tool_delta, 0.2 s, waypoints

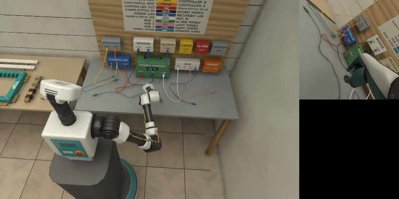R 3 1225 997, 13 90 43, -51 -31 80, 5, tips 15 32 124, 16 60 125, 7 43 74, -10 40 66, -22 39 60. Base. Camera 2168, 1 80 60, 100 -1 0

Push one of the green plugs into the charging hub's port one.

R517521496498498482497t500501500i500496500m500500500l500500500 B500500500
